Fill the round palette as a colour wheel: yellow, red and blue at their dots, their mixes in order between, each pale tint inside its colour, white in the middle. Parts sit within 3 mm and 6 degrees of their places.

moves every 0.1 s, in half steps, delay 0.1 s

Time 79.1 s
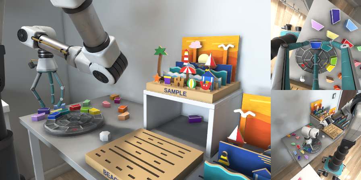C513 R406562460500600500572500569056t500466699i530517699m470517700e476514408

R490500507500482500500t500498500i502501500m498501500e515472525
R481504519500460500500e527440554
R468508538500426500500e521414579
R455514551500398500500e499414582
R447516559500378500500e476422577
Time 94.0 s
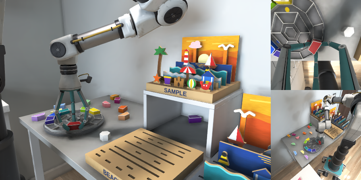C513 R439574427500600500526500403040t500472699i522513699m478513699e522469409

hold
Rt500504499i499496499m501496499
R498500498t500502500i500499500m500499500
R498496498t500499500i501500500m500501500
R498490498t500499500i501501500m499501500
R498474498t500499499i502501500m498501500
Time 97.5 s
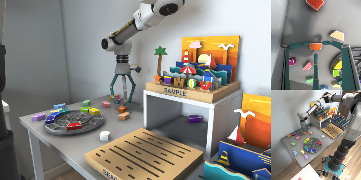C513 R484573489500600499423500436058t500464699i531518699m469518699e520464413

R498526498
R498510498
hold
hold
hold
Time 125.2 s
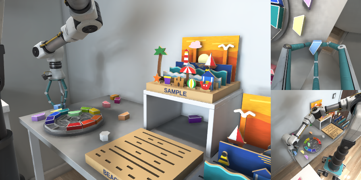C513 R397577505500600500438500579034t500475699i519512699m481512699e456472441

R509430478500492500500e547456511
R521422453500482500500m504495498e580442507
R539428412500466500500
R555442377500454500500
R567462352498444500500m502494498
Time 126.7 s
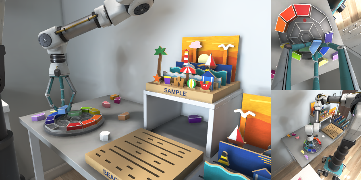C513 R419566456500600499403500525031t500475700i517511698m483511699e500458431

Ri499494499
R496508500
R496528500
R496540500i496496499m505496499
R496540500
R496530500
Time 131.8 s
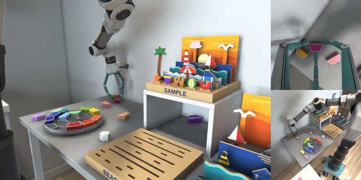C513 R475575528515598511443518420060t500464699i531518700m469518699e482464438

hold
hold
hold
hold
hold
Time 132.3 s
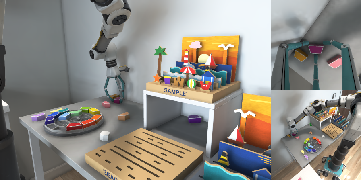C513 R475578529515598511443518420060t500464699i531518700m469518699e480466438

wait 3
Rt500505500i495497500m504497500
Rt500510500i490494500m509494500
Rt500511500i489494500m510494500
Rt500501500i499499500m501500500
Rt500502499i495498498m505497498
Rt500503499i494497498m507496498
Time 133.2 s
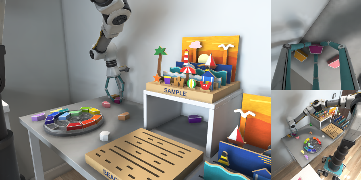C513 R475578529515598511443518420044t500472699i524513700m474515700e480466438

R498484496t500505499i493497498m508495498
R498462496
R493438488500504500500e532450500
R484422471500512502500m508496498
R469422440498528504500
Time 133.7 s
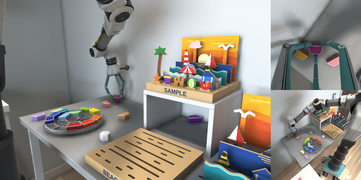C513 R474570527515598511441518421040t500474699i522511699m475514699e486459438

R451434405498546506500
R439454378498560506500e568436474
R432472364498566506500e560454473
R430488360498570506500e547468477
R430494360498570506500i494499499m508495498e539478478
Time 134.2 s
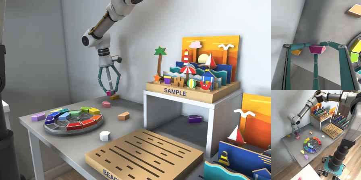C513 R464562507514599506418515445040t500474699i522511699m475514699e500447433

R430496360496570506500
R430498360496570504500
R428500360496570502500i495500499m508496498
R428500360496572502500e517506489
R428498362496572500500
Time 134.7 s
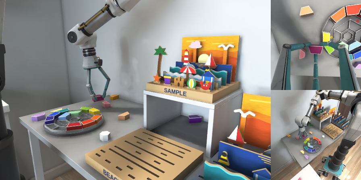C513 R450562478512599498401512491039t500474699i521511699m475514699e505446429

R430496362494570500500
R430496362494570498500
R430498362494570496500
R430500362494570496500e496532500
R432504364494568494500e490536503
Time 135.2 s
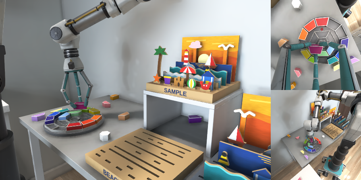C513 R436561448510599490409514540039t500474699i521511699m475514699e506450429

R441512380496560494500e488540503
R453524407496546496500
R467526440498532498500i495501499
hold
Ri495499499
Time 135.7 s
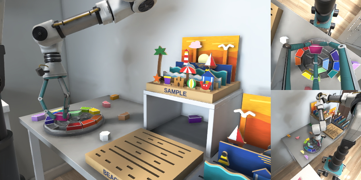C513 R426565428509598484429517569039t500474699i521511699m475514699e503458430

R496500496498502500500
hold
hold
hold
hold
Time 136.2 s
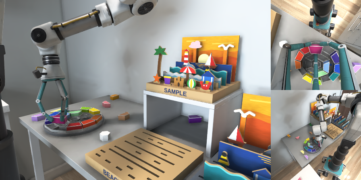C513 R425566427508598483430518570039t500474699i521511699m475514699e503459429

hold
R498500500
R500500502
hold
R498498500
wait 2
R496516498
R494532496502498498500
R494540496
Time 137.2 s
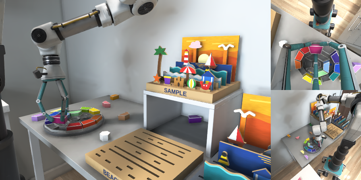C513 R425567427508598483430518570039t500474699i521511699m475514699e502460429

R496534496
R496524498
R498518498
hold
hold
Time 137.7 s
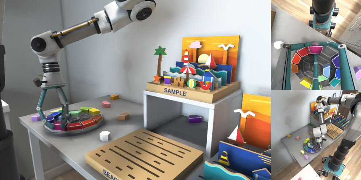C513 R425573427509598484430518569039t500474698i521510699m475514699e501464429

Rt500503500
hold
hold
hold
hold
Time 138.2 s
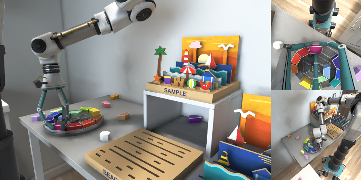C513 R425574427509598484430518569039t500475699i521510699m475514699e501464429

hold
R496500498
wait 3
R498498498t500502499i496499499
R498496498t500499500i500501500m504498499
R498494498t500494500i505505500m499501500
R498488498t500491501i509507501m496503500
R498472500t500492501i509506501m496503501
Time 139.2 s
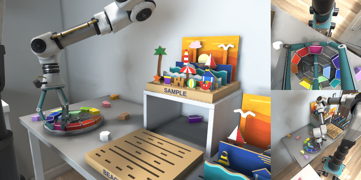C513 R425574427509598484430518569044t500471699i523513699m474515699e501464429

R496458502i505503500m496502500
R483456513500500502500t500499500i501501500m498501500
R468462528502500502500
R443476555506500504500e458482528
R421486578510498505500m501500500e440492535
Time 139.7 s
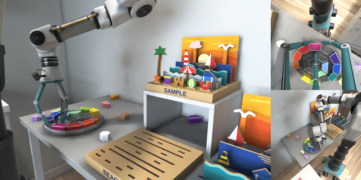C513 R422566429508598485430517569057t500465700i530517699m470517699e499460432

R406494595512498505500e426502538
R400496598512498507500e424508534
R398498600512498507500e420510531
R398498600514498507500e418510527
R400498598514498507500e419512523
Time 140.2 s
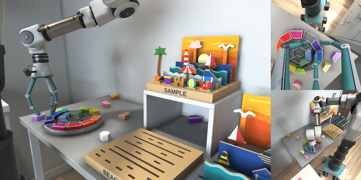C513 R403566449504600492428509569056t500465700i530517699m470518699e482461439

R404500593514498507500e421512519
R424510574512500507500e433514514
R445520553e450518507
R468518530506500502500
hold
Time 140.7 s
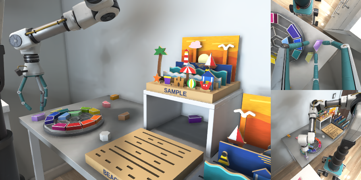C513 R387568466501600499428501569056t500465700i530517699m470518699e468464442

hold
hold
hold
R498524500t500501500
R498548500
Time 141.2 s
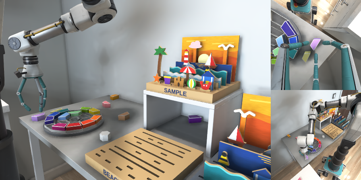C513 R386569467500600500428500569056t500465700i530517699m470518699e468464442

R498558500
R498548500
R498528500
R498514498
hold
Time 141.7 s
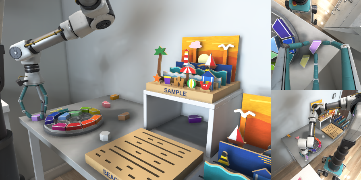C513 R386578468500600500428500569056t500466700i530517699m470518699e466470441

hold
hold
Rt500503500i498498500m502498500
Rt500509500i493496500m507496500
Rt500512500i490494500m510494500
Rt500511500i490494500m510494500
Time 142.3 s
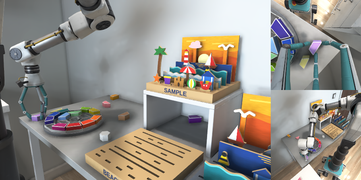C513 R386578468500600500428500569041t500474700i524514699m476514699e466470441

Rt500501500i496498500m504497500
Ri502500500m505496500
Rt500506498i496496498m504496498
Rt500510498i493495498m506496498
R498494498t500510498
R498474500m505495498
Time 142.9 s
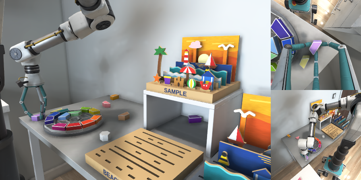C513 R386578468500600500428500569034t500476700i519513699m481513699e466470441

R500452498500498500500i497494499m504493498
R511432491500484500500
R525424479500466500500i495495498m505495498e544440507
R550428465500438500500e564430502
R571440450500412500500e578428495
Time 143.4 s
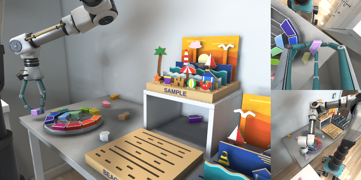C513 R388568466500600501420500560033t500476700i518513699m482513699e472461442

R588462441500396500500e587438485
R592480435498388498500e587446479
R594492435498386498500e584452475
R592498435498386498500e574452474
R590504437500388498500e570454472
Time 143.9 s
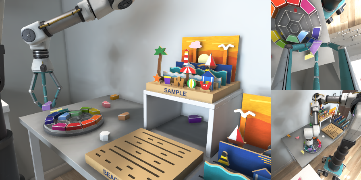C513 R406561454500600501401500490032t500476700i518513699m483513699e490450438

R584510441500392498500e564456472
R567520450498412498500
R548526463498436498500
R527522478498464500500
hold
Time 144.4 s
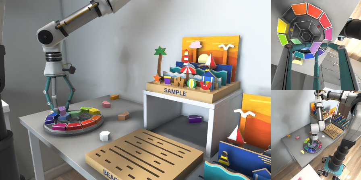C513 R422565444500600501427500432032t500476700i518513699m483513699e499445433

R500504496500494500500
hold
hold
hold
hold
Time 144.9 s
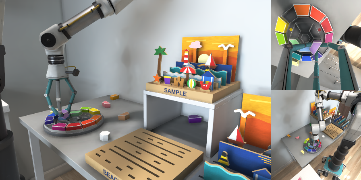C513 R423566443500600500430500429032t500476700i517513699m483513699e499445433

R498518500
R498536502500502500500
R498542502e500544496
R498536500e506542492
R498526500e511542489
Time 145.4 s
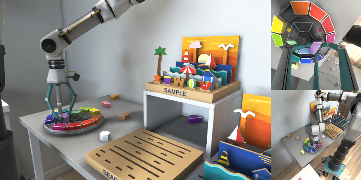C513 R423572443500600500429500429032t500476700i517513699m483513699e499451433

R498518500e515536487
R498510500e513526489
hold
hold
hold
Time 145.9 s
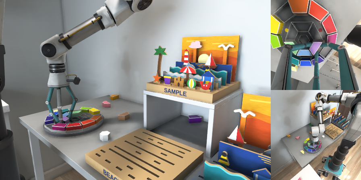C513 R423574444500600500429500429032t500476700i517513698m483513699e501455431

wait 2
R498500498t500507498
R498498498t500503500i498498500m502498500
R498496498t500499500i501500500m500501500
R498490498i501501500m499501500
R498474498t500499500i502501500m498501500
R498458502t500498500i502501500m497501500
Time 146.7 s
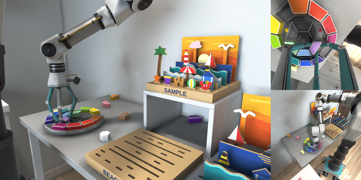C513 R423573443500600500429500430035t500474700i518514699m482514699e501455431

R507450518500510500500t500496500i504502500m496501500
R520454541500522500500t500494499i506502500m493502500
R540470576500542500500i506501500
R558484610500560500500i505500501m495501501
R571494630500572500500e523494485
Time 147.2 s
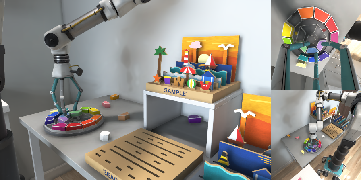C513 R428566454500600501417500445049t500468699i526516699m474516699e505449429

R574496639500576500500m499499500e510500493
R576496641500576500500t500501500e500502500
R576496641500576500500
R576498641500576498500
R574498641500576498500
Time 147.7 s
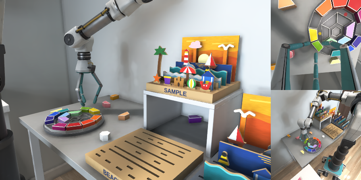C513 R444566483500600500400500496049t500469699i527516700m473515699e505450429

R574498637502576498500e463522522
R569500628502572500500e454524525
R556508605502558500500
R540518576502542498500
R522518541502524498500
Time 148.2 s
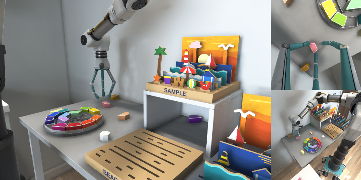C513 R458567508499600499409500542049t500469699i527516700m473515699e496455434

R511508519
hold
R500498500
hold
hold
R498524500t500497500i502501500m497502500
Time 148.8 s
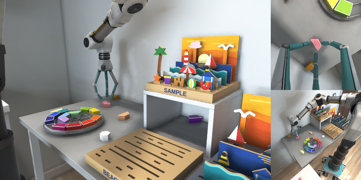C513 R460569511500600500411500546049t500469699i527516700m473515699e495457434

R500548502
R500558500i502501500
R500548502
R498528500
hold
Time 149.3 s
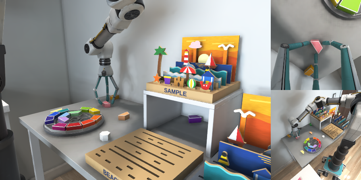C513 R460577511500600500411500546055t500466699i529517700m471517699e491464435

hold
hold
hold
Rt500505500i495497500m504497500
Rt500511500i490494500m509495500
Rt500511500i489494500m510494500
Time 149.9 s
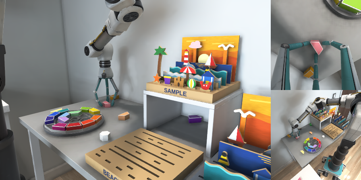C513 R460579511500600500411500546045t500471699i524514700m474515699e491464435

Rt500510500i495497500m509495500
Rt500499500i500500499m504498500
Rt500497500m505498500
Rt500504499i491495498m504499499
Rt500508499i489494498m507497498
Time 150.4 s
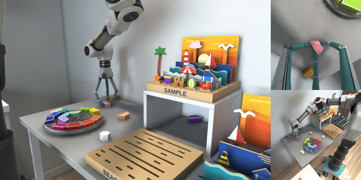C513 R460578511500600500411500546034t500477699i522513700m481510700e491464435

R496484498
R496462498e508476504
R495438488500508500500i491493497m506499498e526456498
R490424469500522500500e541442492
R478422437500548500500m506500499
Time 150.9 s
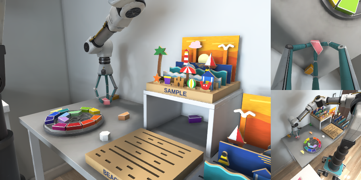C513 R459571510500600500413500550032t500479699i522513700m482508699e495458434

R464432398498576500500
R454450367498598500500
R449472351498608500500e569472456
R447488347500614500500i490494497m505501499e558484459
R445496347500614500500
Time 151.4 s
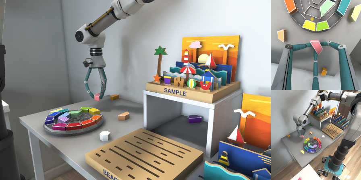C513 R451562485501600500460500592032t500479699i523513700m482509699e509449426

R445498347498616502500
R445498347498616502500
R447500349498614502500m506502499e536538462
R447506351498612500500
R453514369500598500500
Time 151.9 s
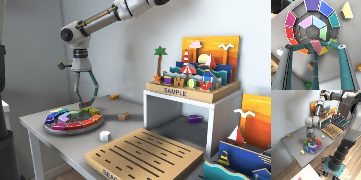C513 R440562453500600500539500592032t500479699i523513700m483510699e517455419

R464526398500578500500
R476526434500550500500m504498498
R486518467498528500500
hold
hold
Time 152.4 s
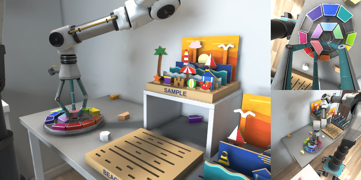C513 R436566440500600500570500571031t500479699i522513700m482508698e518464415

hold
Rt500504498m505501499
R496502498500498500500
R496518498500496500500
R496534498500494500500e498514498
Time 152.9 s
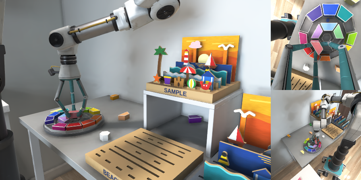C513 R435567439500600499570500572031t500480698i522514700m482509698e518465415

R498540498e496518498
R498534500502496500500e498516496
R498526500e498514496
R498518500
hold
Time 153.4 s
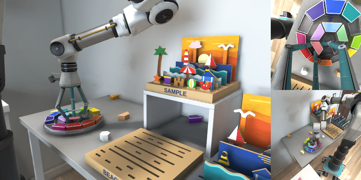C513 R435574440500600500568500573031t500480698i522514700m482509698e517468415

hold
Rt500503500i491492497m506502500
hold
hold
hold
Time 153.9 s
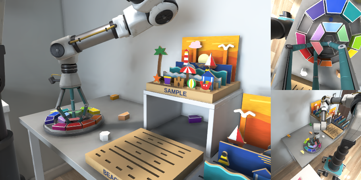C513 R436575440500600500568500573031t500480699i523513700m483509699e517468415

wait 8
Rt500502499i492494497m504502499
R498498498t500501500i497498499m502501500
R498496498t500499500i501500500m499500500
R498488498i501500500m499501500
R498470500t500498500i501501500m498501500
R498450504500496498500t500497500i501501500m498502500
